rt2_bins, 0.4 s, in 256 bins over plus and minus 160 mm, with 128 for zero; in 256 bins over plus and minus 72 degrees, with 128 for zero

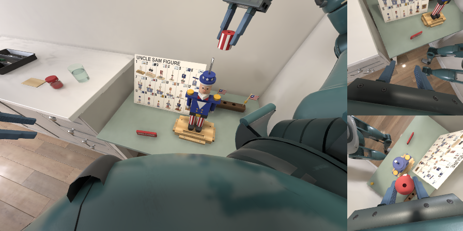R 375 -378 443, -2 30 -95, 100 9 1, 41. L 461 250 283, 10 -56 -82, -99 -16 -1, 51. Base. Head -29 52. Camera 96 -36 574, 54 -30 -78, -48 -88 0

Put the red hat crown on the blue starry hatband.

0 114 148 129 128 128 134 183 128 128 128 128 128 128 137 128 128 128 128 128
